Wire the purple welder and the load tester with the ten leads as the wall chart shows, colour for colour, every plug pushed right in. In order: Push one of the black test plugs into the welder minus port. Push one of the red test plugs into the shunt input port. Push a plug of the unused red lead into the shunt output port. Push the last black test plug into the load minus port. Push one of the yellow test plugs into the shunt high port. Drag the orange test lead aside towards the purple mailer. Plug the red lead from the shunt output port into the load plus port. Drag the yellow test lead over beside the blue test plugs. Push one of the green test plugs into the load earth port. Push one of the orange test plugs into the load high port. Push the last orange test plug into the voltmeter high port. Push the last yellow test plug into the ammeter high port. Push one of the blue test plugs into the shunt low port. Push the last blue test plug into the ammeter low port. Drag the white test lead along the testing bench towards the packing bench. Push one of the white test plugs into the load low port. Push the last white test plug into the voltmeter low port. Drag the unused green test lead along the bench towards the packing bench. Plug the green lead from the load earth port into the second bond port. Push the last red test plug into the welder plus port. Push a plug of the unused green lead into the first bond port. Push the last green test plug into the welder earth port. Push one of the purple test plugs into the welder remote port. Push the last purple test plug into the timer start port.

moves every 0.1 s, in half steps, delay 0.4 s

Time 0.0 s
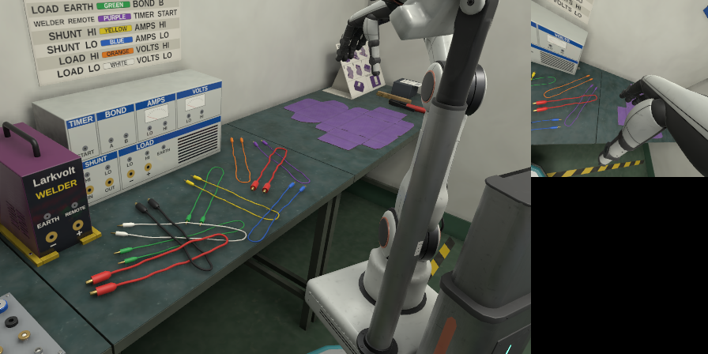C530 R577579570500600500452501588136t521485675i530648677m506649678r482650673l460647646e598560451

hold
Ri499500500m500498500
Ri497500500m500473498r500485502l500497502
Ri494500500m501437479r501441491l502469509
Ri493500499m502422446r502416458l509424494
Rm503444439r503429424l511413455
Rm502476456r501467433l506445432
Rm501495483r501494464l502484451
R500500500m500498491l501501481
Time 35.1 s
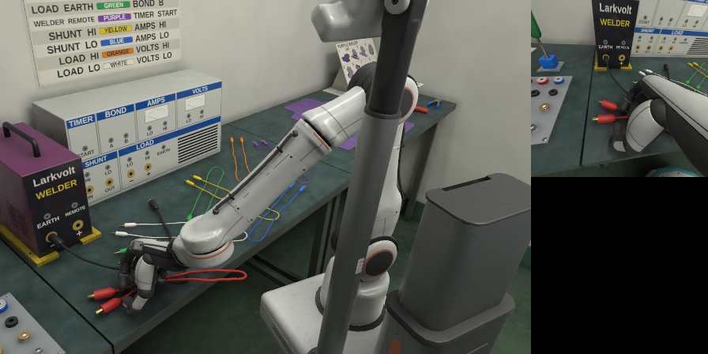C530 R437678420457588480457500591017t524539655i524593657m509562605r486557594l470555585e558561434

hold
hold
hold
R499502488
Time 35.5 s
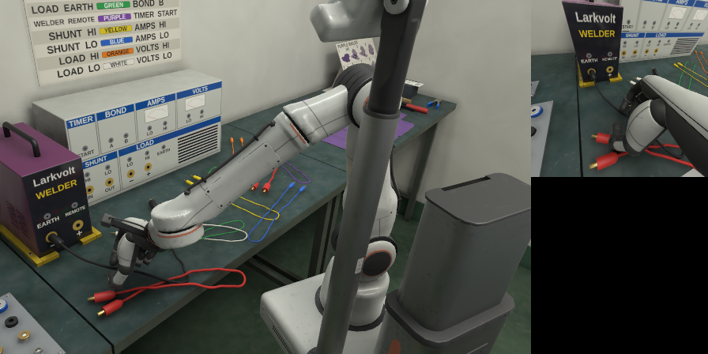C530 R428675433454588487476501597016t524539655i524593657m509562605r486557594l470555585e551562433

R496506474500496502500
R493508469502494502500
R495510468
R496510470500496500500
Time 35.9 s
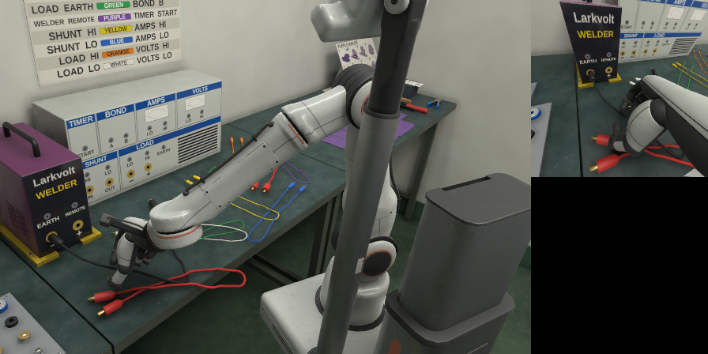C530 R428675433454588488477501597016t524539655i524593657m509562605r486557594l470555585e551562433

R496510472
R499516484500496500500
R501522496
R499520506
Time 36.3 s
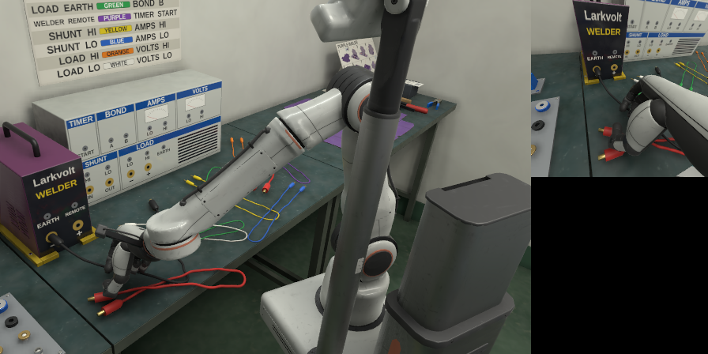C530 R426677427454588488474499597016t524539655i524593657m509562605r486557594l470555585e548563431

R500518510
R501520504t498500500
R503520497t497499500i500497500
R505520495i501495500
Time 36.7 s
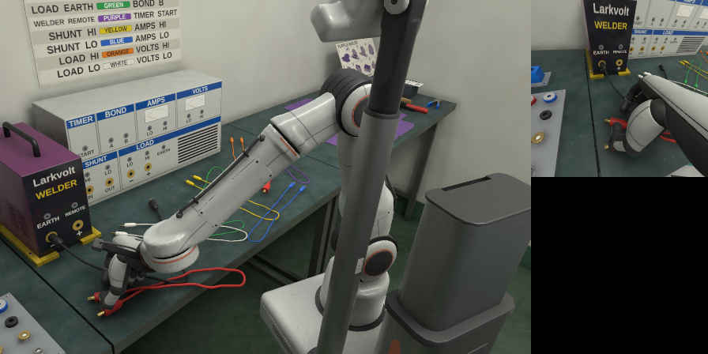C530 R426680423454588487472499596016t525540655i524593657m509562605r486557594l470555585e545563429

Ri501495500
Ri501495500
R502518502506502501500i500495500
Ri500495500
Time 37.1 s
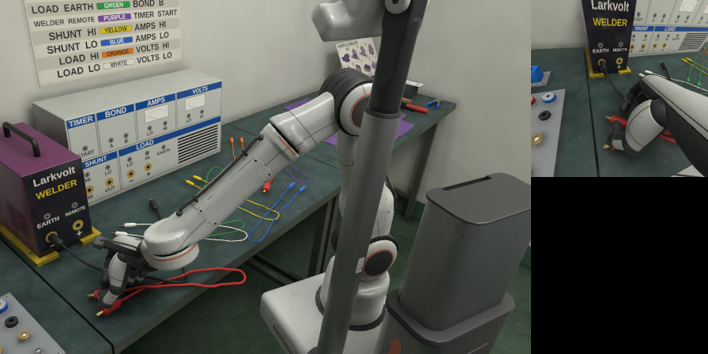C530 R425681423454588485471502596014t527542653i524593657m509562605r486557594l470555585e545563430

Ri500495500
Ri501495500
Ri501495500
Ri501495500
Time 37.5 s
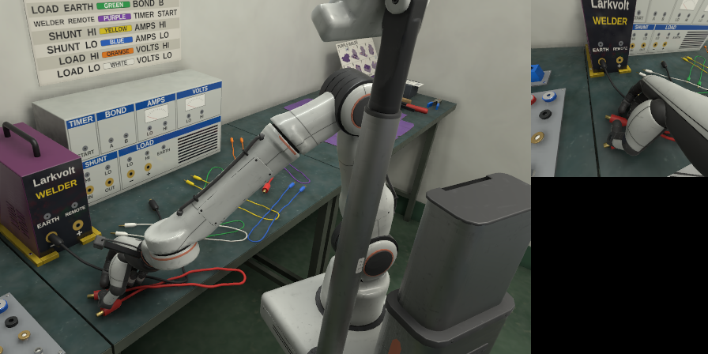C530 R426681423454588484471503596010t528543653i525586657m509562605r486557594l470555585e545563430

Ri500495500
Ri500495500
Rt497502502i500499499
Rt498512498i502490494m500500498r500500498l501501498
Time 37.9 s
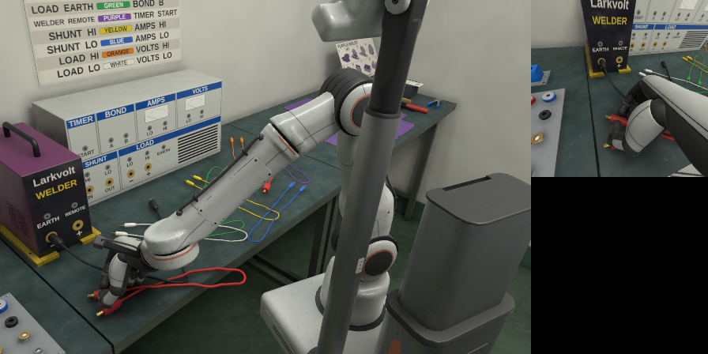C530 R425681423454588484472503596007t528543653i526581657m509562605r486557594l470555585e545563430

Rt499522493i504481488m500499495r500500496l501501496
Rt500528488i506474482r500500496
Rm500500495r500500496l501501496
Rm500500495r500500496l501501496
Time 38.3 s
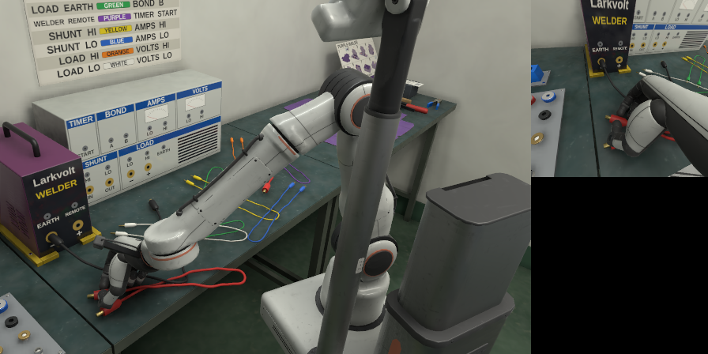C530 R425681423454588484472503596005t528542653i526577658m509561605r486557594l470555585e545563430

Rr500500496
Ri506473481m500500496r500501496l500501497
Rm500500496r500501496l500501497
R502516502
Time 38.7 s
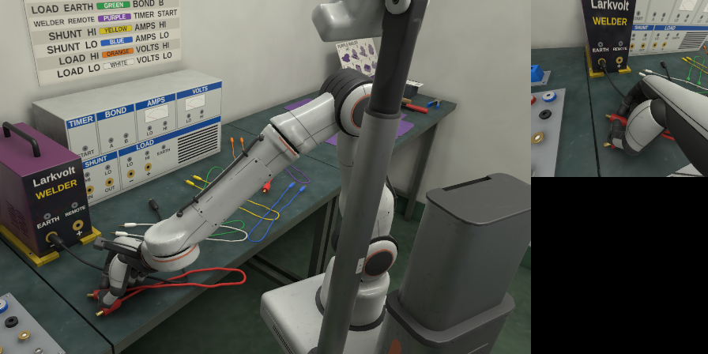C530 R426681423454587485472502596004t528545654i526579658m509561600r486557590l470556581e545563430

R500508502502500502500m500501496r499501496l500501497
R498498498
R488496492
R477496487t500528487i506472481m500502498r500502498l500501498
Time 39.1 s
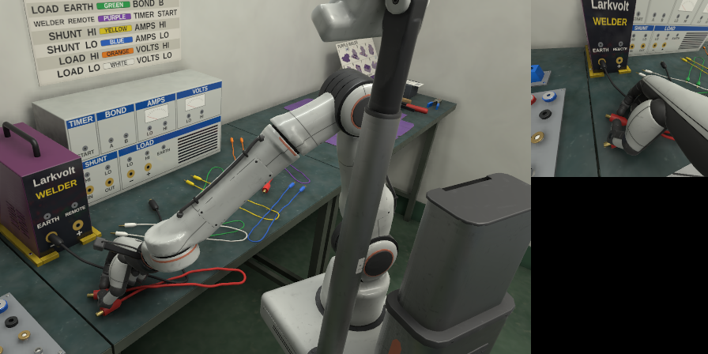C530 R426681423454587485472501596004t529545654i526579659m509561595r486558585l470558576e545563430

R467498480t500526488i506473482
R463500479t499522490i505477485m500501497r500502498l500501498
R472502484t498517492i504480488m500501497r499502498l500501498
R483502489t499512495i503487492m500501498
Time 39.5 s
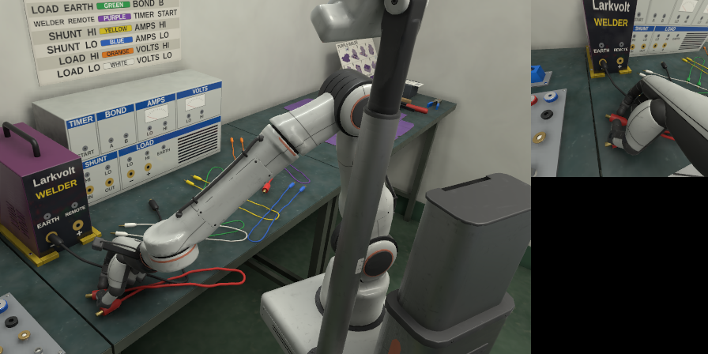C530 R424681422454587485471501596004t528545655i526579659m510562591r486558581l469559573e544564429

Rt500504499i501495498m500500501r500500501l500500501
R498502500498500500500t501500500i499500500m500499502
Rt501499500i499502500r501499501
Rt501498500i499503500m500500501r500499500
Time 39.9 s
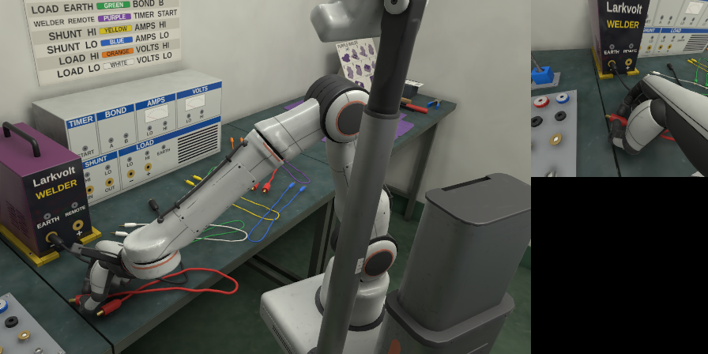C530 R417681418454588486472500596004t527546655i526579659m510564588r486560579l469560571e538566426

Rt500497500i499503500
Rt500495499i499507499m500499503r500499502l501499501
Rt498494499i499510498m500499508r500496504l501497506
Rt497498499i499508498m500497510r500498509l501498505
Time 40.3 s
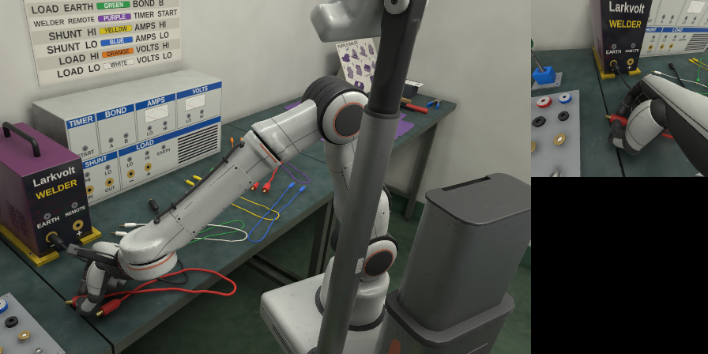C530 R416681417454587486472501596005t527545656i526579659m510564589r486560580l468560572e537566426

Rt498501500i500504499m499499510r500499506l501497508
Rt499504500i500500499m499500508r500500504l500500504
Rr500500503l500500502
Rt499502500m500500503r500500503l500500502
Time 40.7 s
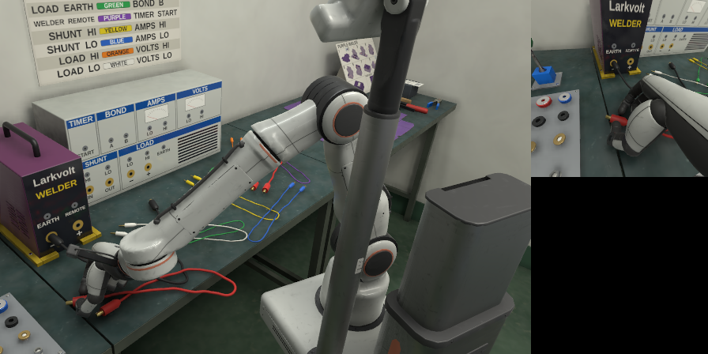C530 R416681417454587485472501596013t527540655i525587658m510563592r486558581l469559574e537566426

Rm500500502r500500503
Rr500500503l501500502
Rr500500503l501500502
hold
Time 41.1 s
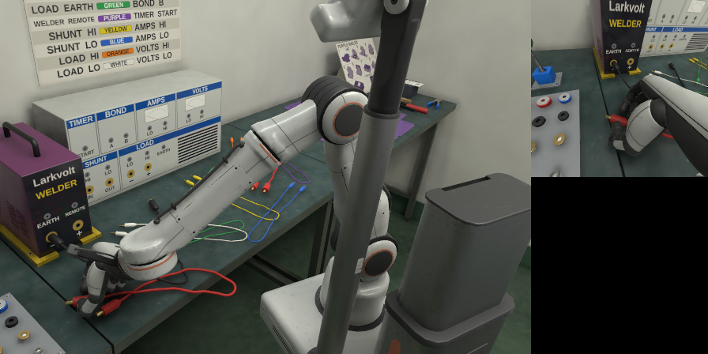C530 R416681417454587485472501596013t525542655i525591657m509562603r486557588l469557580e537566426

Rl500499501
R502504500l500499501
R502510500
R502512502
R500508502
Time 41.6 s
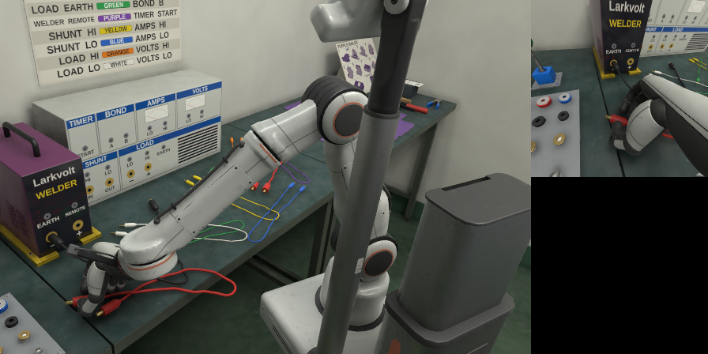C530 R416681417454587485472501596012t524543655i525591656m509561605r486557593l470556584e537566426

hold
hold
Rt500502500i500498500
Rt500505500i500495500
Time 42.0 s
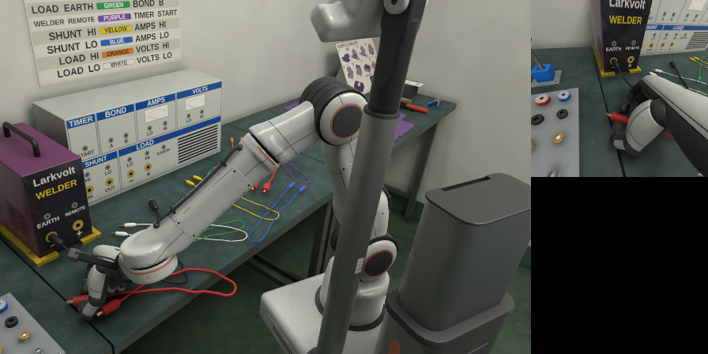C530 R416683417454587485472501596012t524543655i525591656m509561605r486557593l469556584e536567426

hold
Ri501495500
Rt500497500i501495500
Rt500498500i500499500
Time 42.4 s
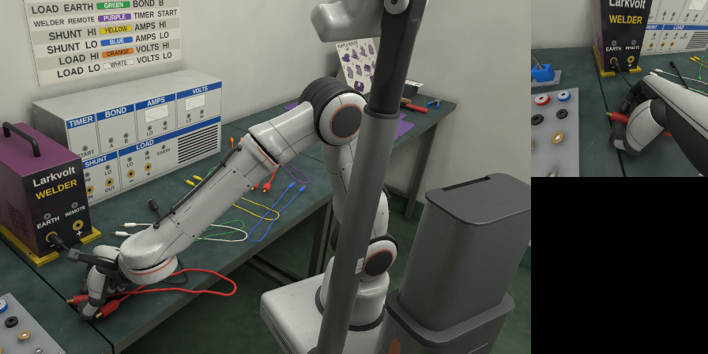C530 R416683417454587485472501596010t524544655i525590656m509561605r486557593l469556584e536567426

Rt501508496i501491496m500500498r500501498l501500498
Rt502520491i503483490m500500495r500500496l501501496
Rt503526487i505477486r500500496
Rt503521491i504481490m500500495r499500496l501501496
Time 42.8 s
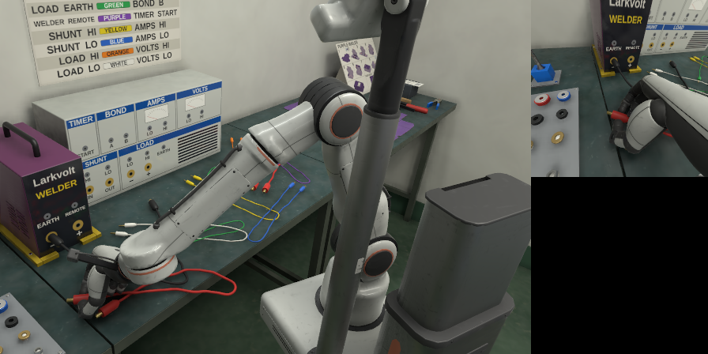C530 R416683417454587485472501596006t524546655i526585657m509561605r486557594l469556584e536567426

Rt502516494i503485493m500500496r499500496l501501497
Rt502511496i502489495m500500496r500500496l501501497
Ri499489495m500500496r500501496l500501497
Rm500500496r500501496l500501497
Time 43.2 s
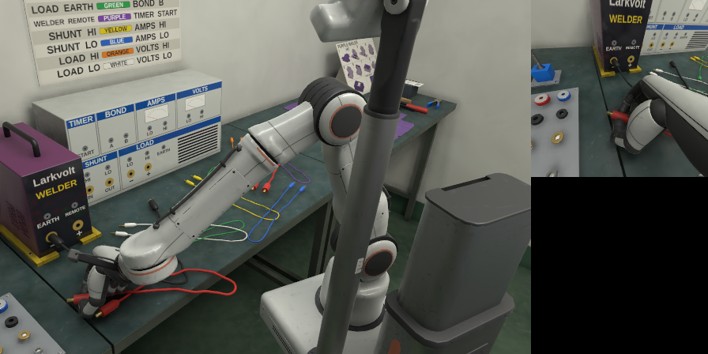C530 R416683417454587485472501596002t524549653i526583655m509561600r486557590l470556581e536567426

Rm500500496r500501496l500501497
Rm500500496r500501496l500501497
R502498502
R501478506500502500500m500502497r499502498l500501498
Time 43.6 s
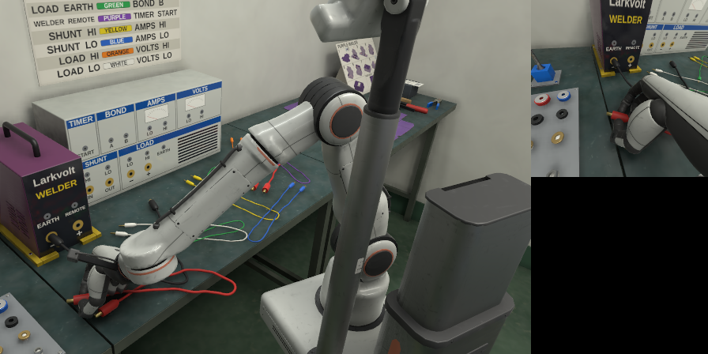C530 R416683417454587485472501596002t524549654i526583656m509562595r486557585l470558577e536567426

R501452514500504500500
R501432541496514499500t502514494i503487493r499502499
R503428573491526498500t502512495i502489495m500501499r500502499
R507432601489532496500t502514494i502487494
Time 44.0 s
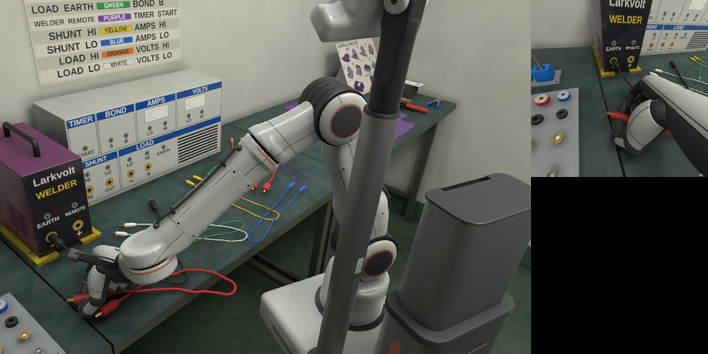C530 R416683417454587486472501596002t524548654i525583656m509562591r486558581l469559573e536567426

R514442612487536495500t502516493i502484492
R518452621487538497500t503519491i504482490
R520462622490534500500t503521490i504480489
R522474630495530503500t504524488i505478487
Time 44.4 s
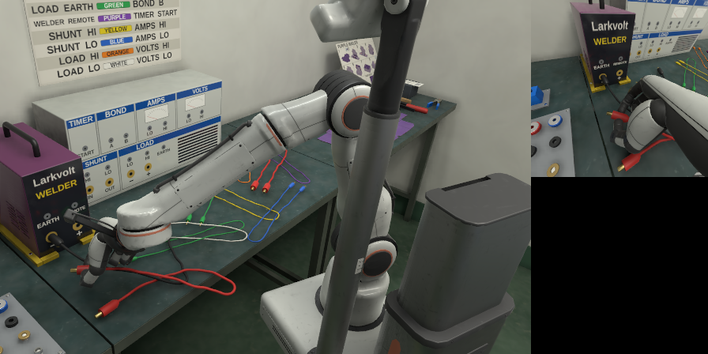C530 R417669429453587488485505599004t524549654i526583656m509564589r486561579l469560572e542564430

R522488632499526506500t504525487i503477486
R523502634502526508500
R518510633504526509500
R501514618496534511500
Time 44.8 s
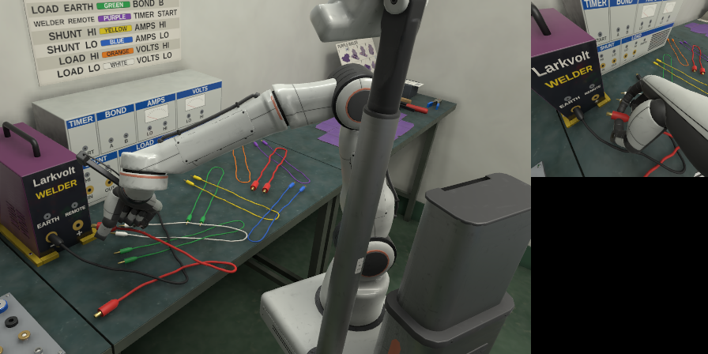C530 R420660455451587492510515598003t523549654i528583656m509564588r486561579l469560572e547563435

R480512598486542511500
R457512567476546511500
R439516530469546509500
R435526504471536506500
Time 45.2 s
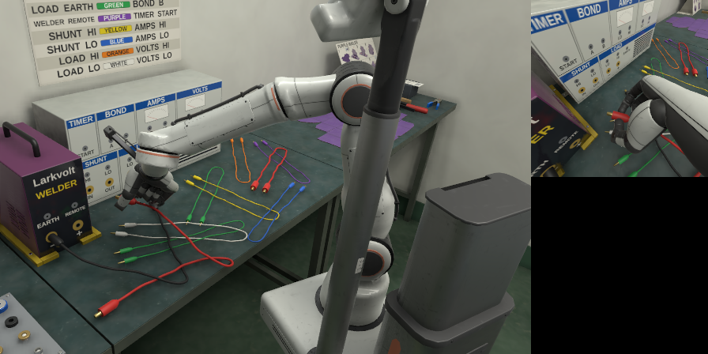C530 R424660483445584501528517595003t523549654i526583656m509564588r486561579l469560572e548562440

R442538498474524504500
R462540502484512503500
R477534505
R491518504498500502500
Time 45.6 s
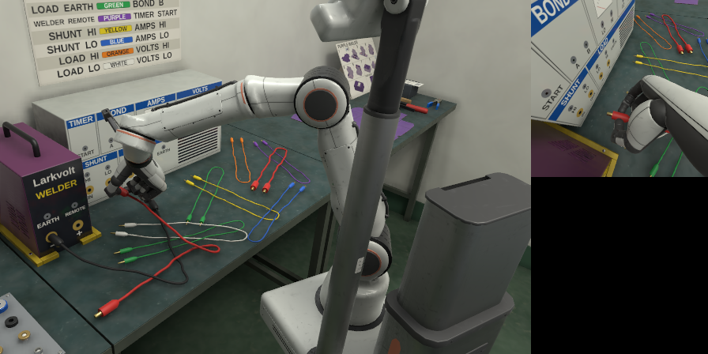C530 R413663495440580504554537575003t523549654i526583656m509564588r486561579l469560572e534567445

R498504502t505524488i505477487
Rt504522489i504479488
Rt504518492i504483491m500500499r499501498l500500499
Rt503513495i502487494m500501498l500501498
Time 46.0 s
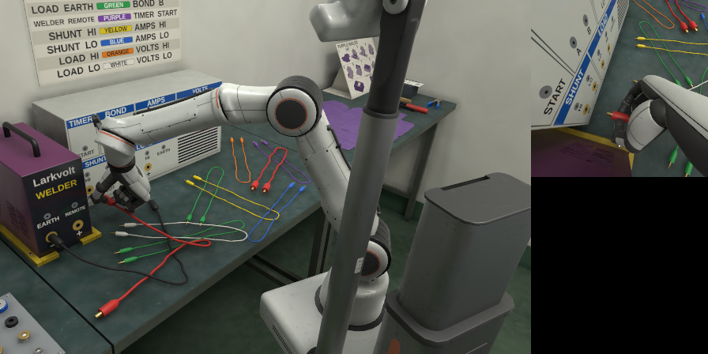C530 R404671495440580501560545566003t523549654i526583656m509564588r486561579l469560572e522574448

Rt503511495i499489494m500500499l500500499
Rr500501500
hold
Rt503512495m500500501r500500501l501499501
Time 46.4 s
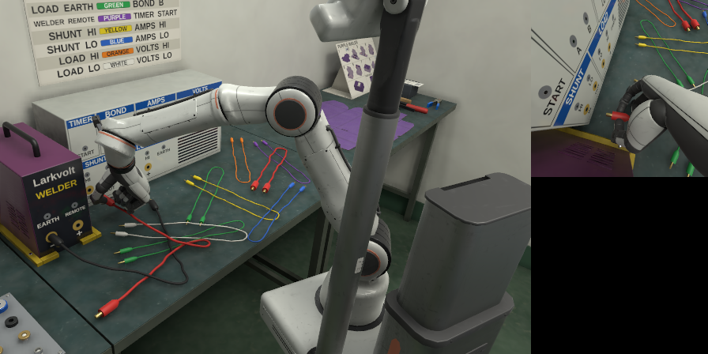C530 R404672495439579501560545566003t523549654i529583657m509564588r486561579l468560572e521574448

hold
hold
hold
hold
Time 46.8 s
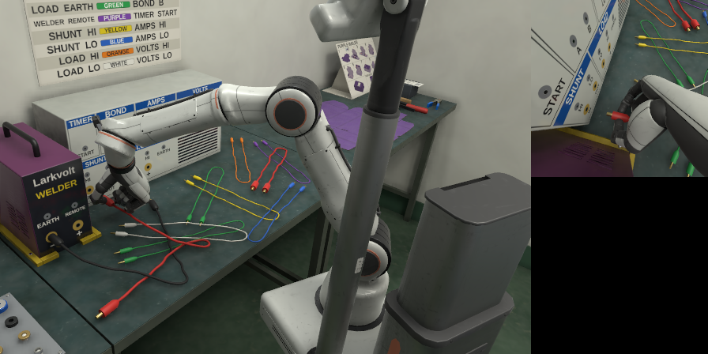C530 R404672495439579501560545566004t523549654i526583657m509564587r486562578l468560571e521574448

R503496497
hold
hold
hold
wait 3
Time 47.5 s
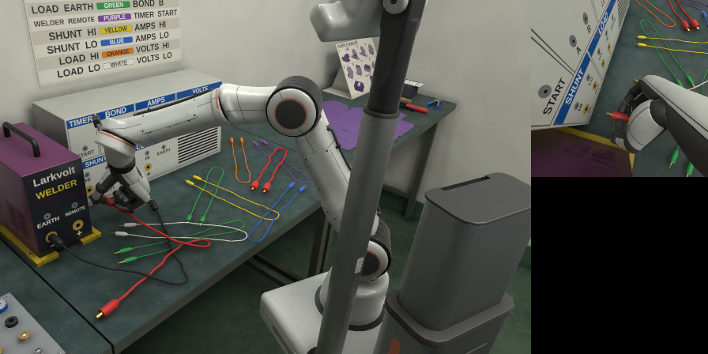C530 R404671495439579501560545566004t523549654i526583657m509564588r486561579l468559572e522574448

R488500511
R472502522
R467504526
R471502525m500500501
R479498517t503515494i502486493
R486496511
Rt503512495i502488494
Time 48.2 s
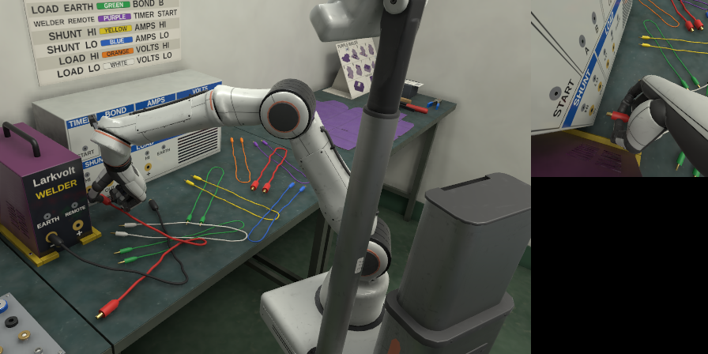C530 R400672498439580501560545566004t523549654i526583657m509564588r486561579l468559572e519576449

R500498502
hold
hold
hold
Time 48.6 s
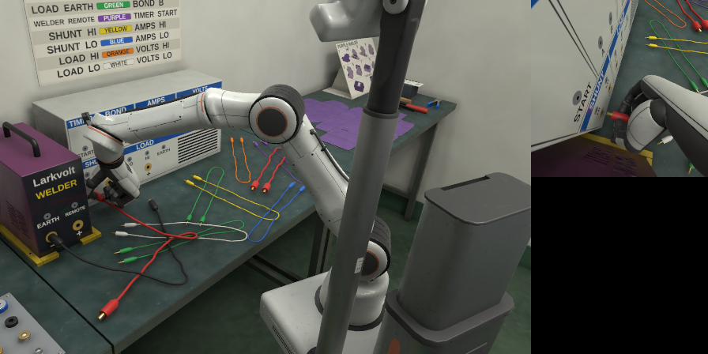C530 R396672502439580500560545566004t523549654i526583657m509564589r486561579l468559572e514580451

R498496500
R495494503
R493494506
R493496506
R495500505
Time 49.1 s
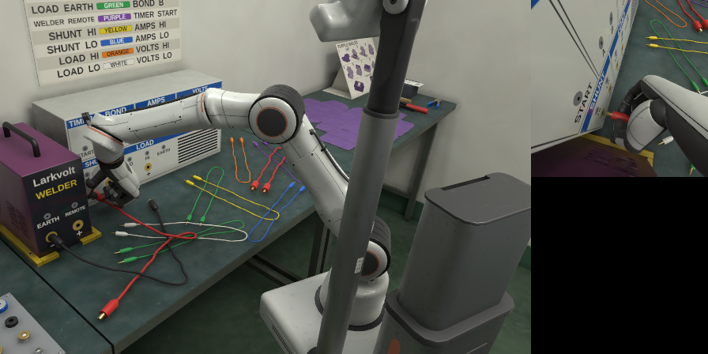C530 R396672502439579501560545566004t523549654i526583657m509564589r486561579l468559572e514580452

R495498507
R497496505
Rt503513495
Rt503516493i502485492
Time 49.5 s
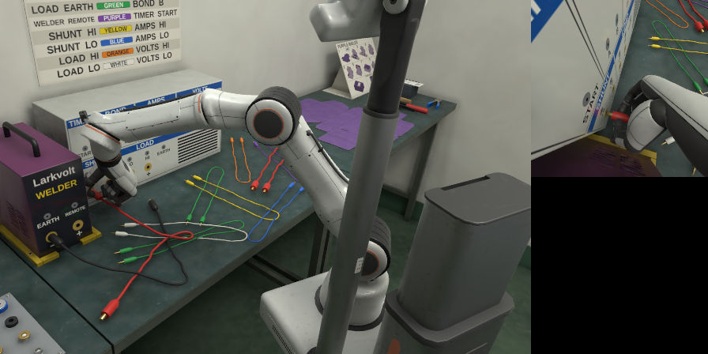C530 R393672503439579500560545566004t523549654i526583657m509564589r486561579l468559572e512581452

Rt504518492i503483491
Rt504521490i504480489
R498498502t505524488i505477487
R497498505t504525487i504476485
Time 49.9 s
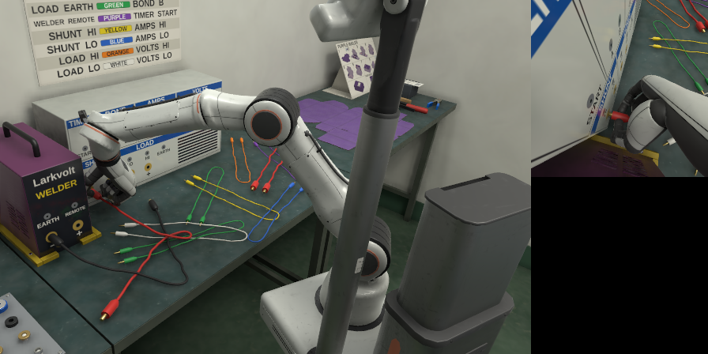C530 R393672504439579501560545566004t523549654i526583657m509564589r486561579l468559572e511582453

R495498505t505525487
R493498506500502500500i505476486
R489496506500504500500
R491496506498508498500
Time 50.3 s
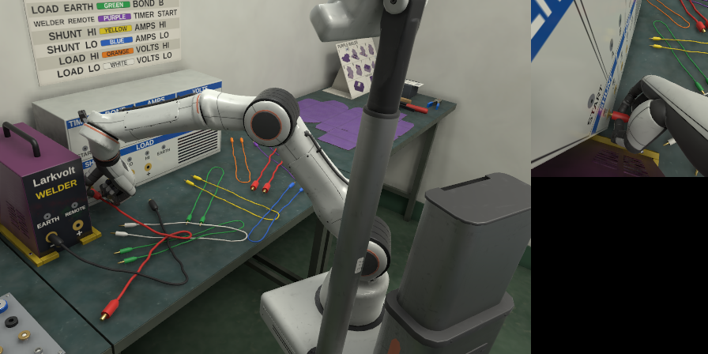C530 R393672504439579501560545566003t523549654i525583656m509564589r486561579l468559572e511582453

R490496508497508497500
R488498509497508497500
R488498511497508497500
R486498513497508497500
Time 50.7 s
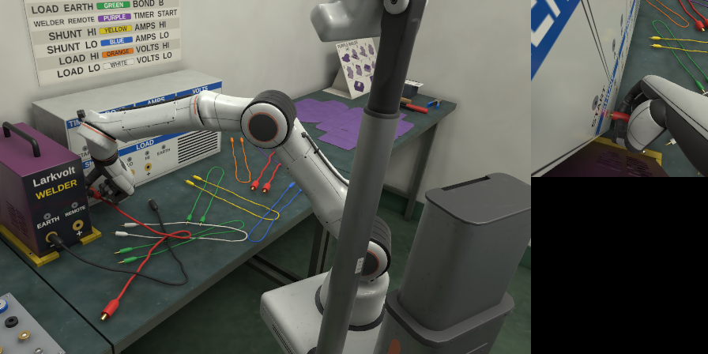C530 R392672505440580502562545564002t521550653i526583656m509564589r486561579l468559572e510583453

R485498514497510497500
R483498514497510497500
R488500511
hold
